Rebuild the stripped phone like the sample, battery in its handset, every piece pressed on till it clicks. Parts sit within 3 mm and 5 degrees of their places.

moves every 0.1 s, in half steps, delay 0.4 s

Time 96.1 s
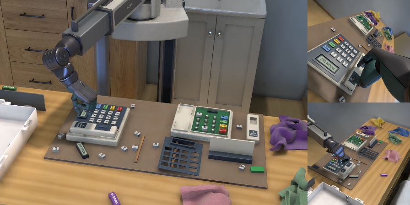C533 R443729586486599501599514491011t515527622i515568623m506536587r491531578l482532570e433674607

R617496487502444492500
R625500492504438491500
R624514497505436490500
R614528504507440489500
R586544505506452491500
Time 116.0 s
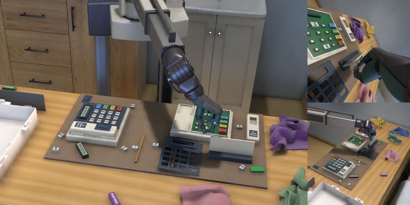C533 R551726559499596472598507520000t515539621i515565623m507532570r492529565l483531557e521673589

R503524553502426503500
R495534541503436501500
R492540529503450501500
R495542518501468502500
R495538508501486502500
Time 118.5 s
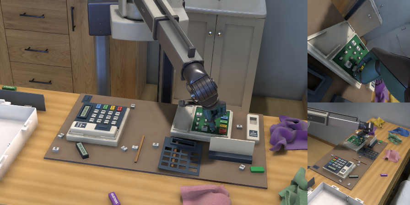C533 R559741585524596486523508597000t515538621i515565622m507533575r492529569l483530561e537686587

Rm500500501
hold
hold
Rt500503499i500498500
R498500501t499500500i500501500m500500499r500500499l501500500
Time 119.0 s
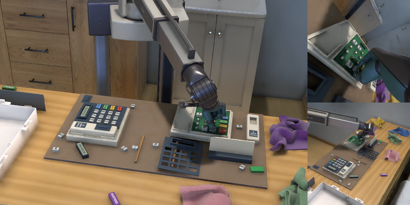C533 R559742584524596486523508597000t515538621i515565622m507533575r492529569l483530561e537687587

Rt500499500r500501500l501500500
R500500500i500501500r499500500l500500501
Rt500499500i500501500r500499500l500500501
Ri500501500r500499500
Rr500500499
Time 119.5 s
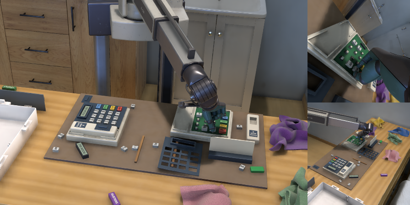C533 R559742585524596486523508597000t515537622i515566623m507533576r492529569l483530561e537687587

Ri500499500
Ri500498500
Ri500497500
hold
hold
Ri500498499
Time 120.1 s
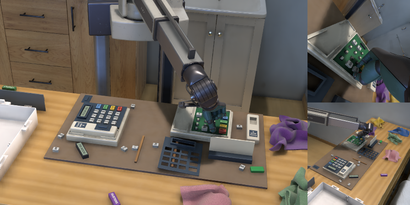C533 R559742585524596486523508597000t515535622i515566623m507533575r492529569l483530561e537687587

hold
Rt501500499
Rt501501499i500498500
hold
R498500501
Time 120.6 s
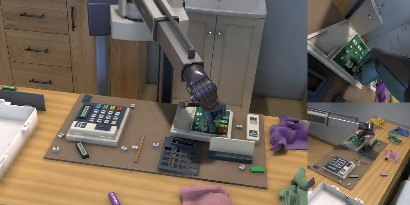C533 R559742585524596486523508597000t515535622i515564622m507533575r492529569l483530561e537687587

R498498501t500499500i500501500
R498494501t500498500
R499484498500502504500
R500472493501502513500i500501500
R500472486501502523500t500497500m500500505r500501503l500500502
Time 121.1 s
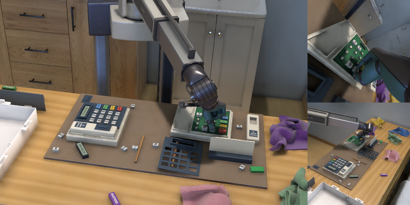C533 R559743585524596486523508597000t515534621i516564622m507533575r492529569l483530561e537687588

R502486477501502532500t500495500i500502500m500501506l500500504
R505498473500504531500m500501506l500502507
R503502479501504523500t500497501i500502501m500501505r499501503l500502506
R500502488500502514500m499501504r499501503
Rr499501503
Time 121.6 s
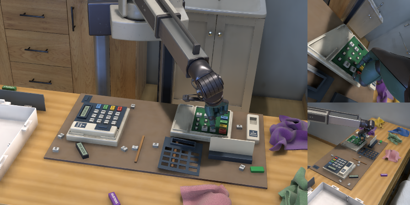C533 R559738583512598486523511597003t515531621i516565622m507533578r492530571l483530562e541682586

Rm500502503r500500502l500501502
Ri499500500r500500502l500501502
Rm500501502
hold
hold
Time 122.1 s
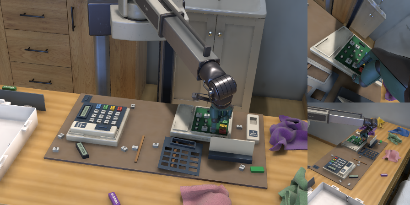C533 R559738579496599486523514596009t515527622i516568623m506535585r491531576l482532569e550681582

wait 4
R502502496
R507506496502500499500
R507510496
R501510497
hold
Ri500501500
hold
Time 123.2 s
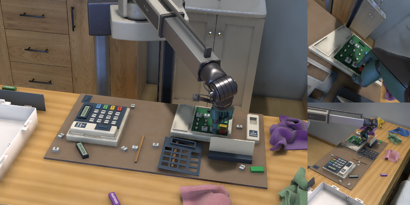C533 R560739579497599487524513596009t515527622i515568623m506536587r492531578l481532570e550682581

R498502497
hold
hold
R496496498
R496492498i500501500
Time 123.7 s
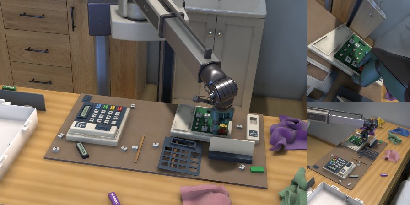C533 R561740579497599487524513596009t515527622i515567623m506536587r492531578l481532570e550683581

R492490503
R487490506
hold
hold
hold
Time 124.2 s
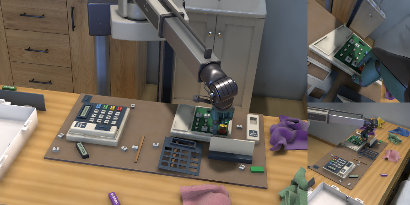C533 R560739578497599487524513596010t515527622i515568623m506536587r492531578l481532570e550683580

hold
R497500499
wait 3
R505502497
R510506496498500501500
R508510497
R502510499
R497506499
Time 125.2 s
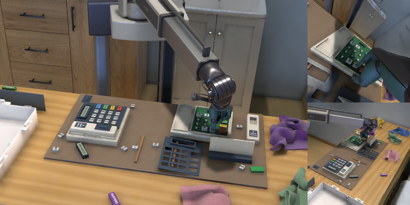C533 R559738579497599487524513596010t515527622i515568623m506536587r492531578l481532570e549682581

R497504499
R496504498i501500500
R497504495i501500500
Ri501500500
Ri500499500
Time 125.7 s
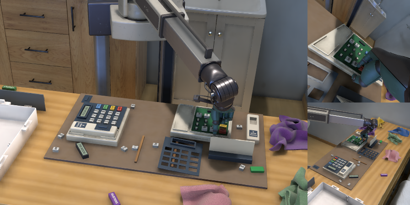C533 R561740579496599486523514596010t515527622i515568623m506536587r492531578l481532570e551683581

R496498498
R494492499
R491490501
R486490504
hold
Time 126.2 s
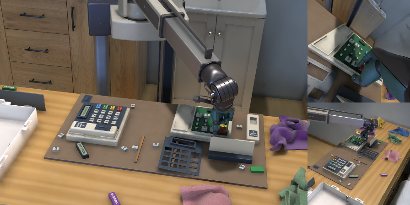C533 R561740579496599487524514596010t515527622i515568623m506536587r492531578l481532570e551683581

hold
hold
hold
hold
R498506501
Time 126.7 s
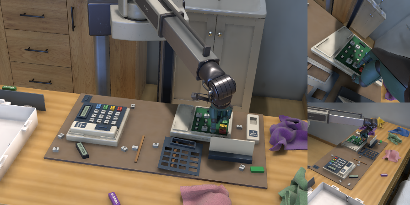C533 R559738579496599486524514596009t515527622i515568623m506536587r492531578l481532570e549681582

R500512500502500499500
R499514498
R499512498
R497514499i500501500
R497518499
R498518497
R497518495i500504500
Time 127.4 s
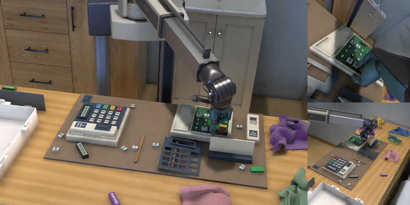C533 R559740579497599487524513596009t515527622i515567623m506536587r492531578l481532570e549683581

hold
Ri500505501
Ri500506500
hold
R496520498i499507500
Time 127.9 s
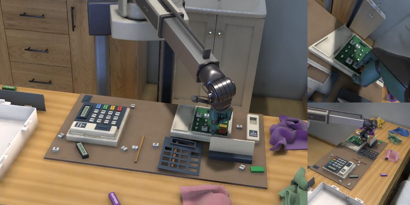C533 R559740580497599488524512596008t515527622i515565623m506536587r492531578l481532570e549684581

R496522498
Ri499507500
Ri499508500
hold
Ri499509500
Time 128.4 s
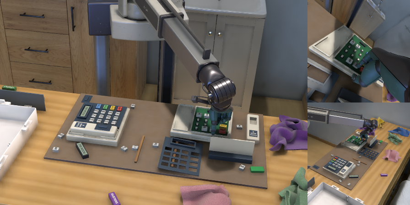C533 R559740580497599488524512596008t515527622i515566623m506536587r492531578l481532570e549684581

R497518495
R497508495i499509500
R496496498i500509500
R497484499
R496474500497502499500t500499500
R482470497499516498500t500496500i500500499
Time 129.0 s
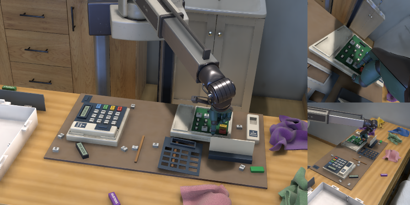C533 R559740580497599488524512596009t515527622i515567623m506536587r492531578l481532570e549684581

R464472495500532500500i500498500
R441480490502552499500i500498500
R427486485503566498500i500498500
R420490482503572498500
R418494479503576498500
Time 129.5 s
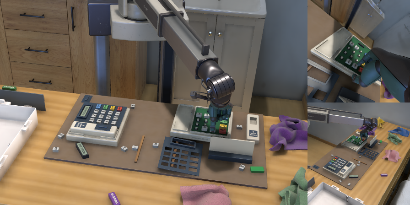C533 R558736579497599487528513595014t515526622i515575623m506536587r492531578l481532570e547679581

R413498475502576496500
R410498474501576497500
R407500473501576497500
R403500474501576497500
R396500474501576497500
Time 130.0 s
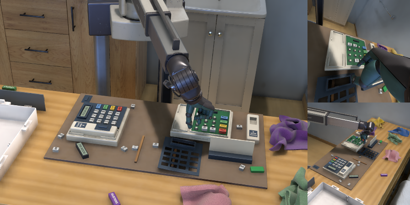C533 R539732575491599494577511563015t515524622i515572623m506536587r492531578l481532570e520677583

R390500475498576497500
R385502478498576497500
R379502482499574498500
R373502486497574499500
R370502492497572499500
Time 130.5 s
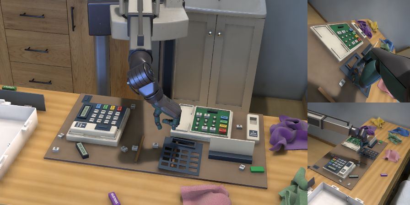C533 R513731569493600501600507496015t515524622i515572623m506536587r492531578l481532570e490677590

R370502500498572501500
R369502507498570501500
R370502516497566502500
R372502522497564502500
R373502528497564502500
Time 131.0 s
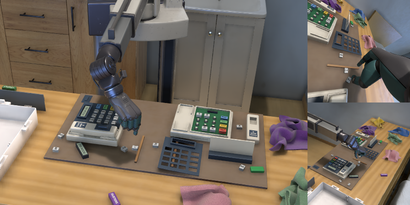C533 R477732564499600504569504428015t515524622i515572623m506536587r492531578l481532570e460678605

R376504536498562501500
R384510540499558503500
R395516543498552504500
R413524538498544504500
R437532531499532503500
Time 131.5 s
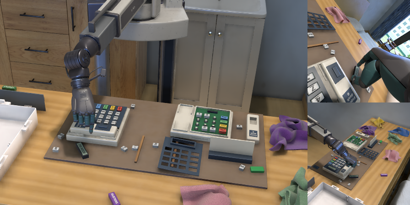C533 R446732569501600502520502402015t515524622i515572623m506536587r492531578l481532570e445678618

R464534518502518503500
R485532510502508503500
R495520503
hold
hold
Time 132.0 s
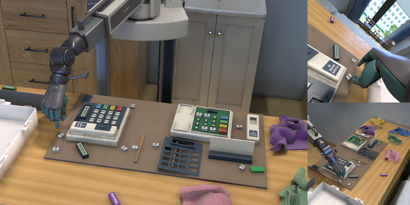C533 R420737579502600499476500403015t515524622i515572623m506536587r492531578l481532570e434682629

hold
hold
hold
hold
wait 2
R503500498
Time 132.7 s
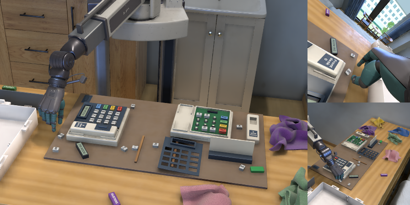C533 R418741581500600500472500404015t515524622i515572623m506536587r492531578l481532570e434686630

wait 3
R508512497
R512524497
R514530496
R512532497
R508530497
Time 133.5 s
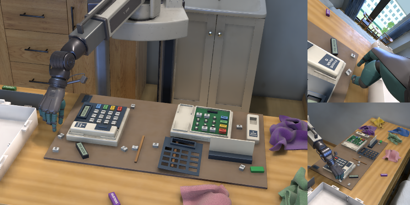C533 R419741581500600500472500404015t515524622i515572623m506536587r492531578l481532570e435687630

R502526499t500503500i500498500
R502518499t500506500i500495500
R502510499i500495500
Rt500505500i500495500
R499502498t500505499i500495499
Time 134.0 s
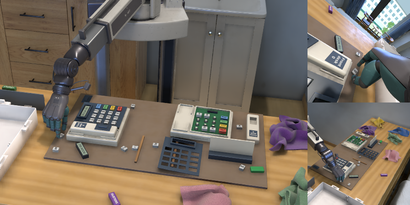C533 R421749580500600500472500404015t515524622i515572623m506536587r492531578l481532570e436693630

Rt500505499i501495499
Rt500501499i500501500
Rt501505498i501496499m500500499r500500499l501500500
Rt501509497i501491499m500498496r500499496l501499497
Rt501511497i501488498l502499496
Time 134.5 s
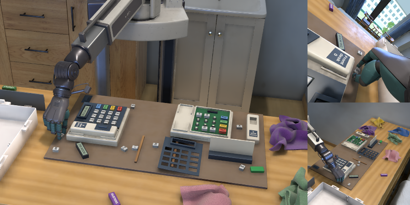C533 R421751580500600500472500404005t515530622i515565623m506536587r492531578l481532570e436694630

Rm500498496r500499496
Rt501511496i502488497m500498496r500499496l502500496
Rt502513496m500498496r500499496l501500496
R502496499m501499496r500499496
R502480499m501499496r500499496l501499496
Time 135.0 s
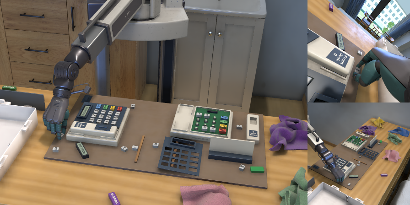C533 R421751580500600500472500404002t515532621i515564622m506535584r492531575l482532567e436694629

R503460498m500499496r500499496l501500496
R519436493500494500500m500499496r500499496
R543420485500486500500m500499496r500499496l500500497
R575428476502474499500
R604448470503466501500m500500497r500500497
